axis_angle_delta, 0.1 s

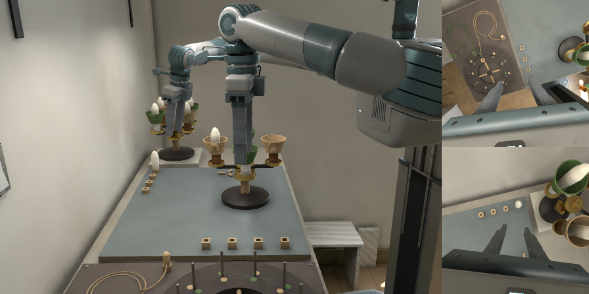R 719 -280 193, 17 -11 -98, -55 -83 0, 49. L 594 299 295, 0 0 -100, -37 -93 0, 70. Base. Camera 760 1056 564, -15 -94 -31, -99 16 -3

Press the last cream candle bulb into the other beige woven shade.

right position: 5.3 -4.0 -3.5; rotation: -0.19 -0.25 -0.95 8.4
left position: 0.0 0.0 0.0; rotation: -0.69 0.72 0.08 0.1
base: 0.0 0.0 0.0
